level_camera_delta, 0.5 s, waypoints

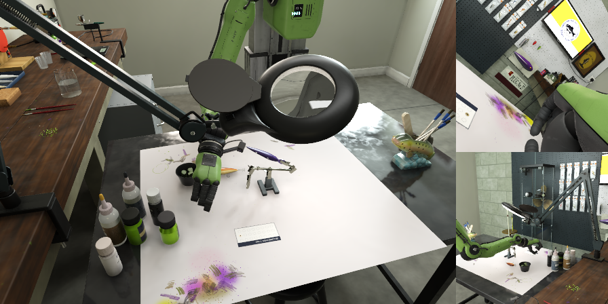R -68 527 492, -20 86 -47, 3 -48 -88, 1, tips 18 35 106, 19 58 108, 6 44 74, -10 40 66. Camera 582, -1 58 81, 100 3 0

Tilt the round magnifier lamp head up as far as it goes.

R583364621481480491499t500500501i500500500m500500500r500500500
